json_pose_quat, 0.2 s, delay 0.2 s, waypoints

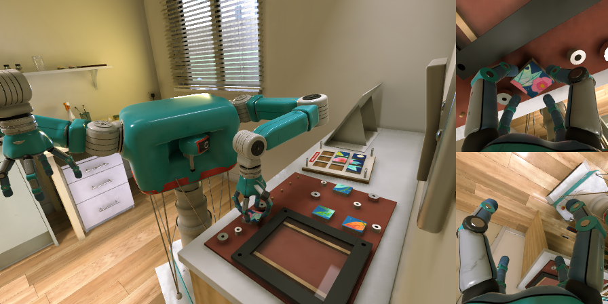R 272 -410 233, 0 0 -100, 0 100 0, 120, tips 0 -67 123, 66 0 123, 0 66 123, -66 0 123. L 420 63 37, 0 0 -100, 57 -82 0, 56, tips 0 35 123, 35 0 123, 0 -35 123, -35 0 123. Base. Camera 899 -249 472, -82 42 -38, 49 87 -8
{"right": {"position": [0.272, -0.410, 0.233], "rotation": [0.001, 0.000, -1.000, -0.002], "gripper": 0.120, "thumb": [0.000, -0.067, 0.123], "index": [0.066, 0.000, 0.123], "middle": [0.000, 0.066, 0.123], "ring": [-0.066, 0.000, 0.123]}, "left": {"position": [0.420, 0.063, 0.037], "rotation": [0.002, 0.955, 0.296, 0.001], "gripper": 0.056, "thumb": [0.000, 0.035, 0.123], "index": [0.035, 0.000, 0.123], "middle": [0.000, -0.035, 0.123], "ring": [-0.035, 0.000, 0.123]}, "base": [0.000, 0.000, 0.000]}

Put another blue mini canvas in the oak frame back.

{"right": {"rotation": [0.000, 0.000, -1.000, 0.000], "index": [0.066, 0.000, 0.124], "middle": [0.000, 0.066, 0.124], "ring": [-0.066, 0.000, 0.124]}, "left": {"position": [0.420, 0.064, 0.025], "rotation": [0.002, 0.957, 0.292, 0.001], "gripper": 0.042, "thumb": [0.000, 0.026, 0.123], "index": [0.026, 0.000, 0.123], "middle": [0.000, -0.028, 0.123], "ring": [-0.028, 0.000, 0.123]}, "base": [0.000, 0.000, -0.001]}
